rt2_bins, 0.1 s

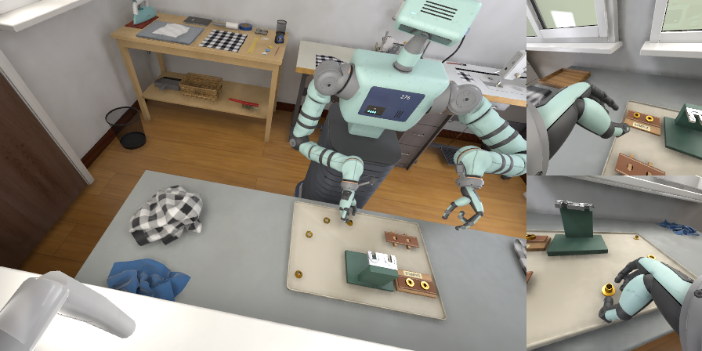R 420 -50 780, 36 47 -81, 79 -61 0, 18, tips 13 18 91, 14 61 91, 5 36 62. L 485 193 963, 44 -48 -76, -74 -67 0, 18, tips 12 -18 105, 13 -60 106, 5 -37 62. Base. Camera 947 -378 1558, -65 -4 -76, -16 98 9

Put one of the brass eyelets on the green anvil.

0 131 128 124 128 128 128 199 128 128 128 128 127 128 128 128 128 128 128 128 128 128 128 200 128 128 128 128 128 128 128 128 128 128 128 128
